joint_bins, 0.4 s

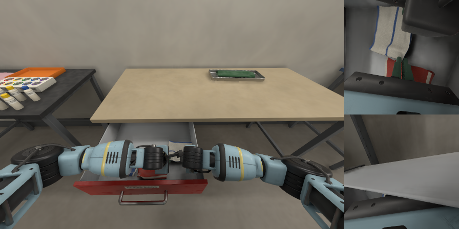R joints 83 26 -86 108 -148 90 172, 478 -89 720, 41 -8 -91, -91 -1 -41, 10. L joints 91 25 -95 108 37 -69 -1, 474 20 724, 39 -22 -89, -91 0 -41, 5. Torso joints 382. Base. Head 0 43. Camera 206 0 1290, 73 0 -68, 0 -100 0

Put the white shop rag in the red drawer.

123 128 129 129 124 129 128 13 125 128 126 129 124 128 131 15 129 128 128 128 128 128
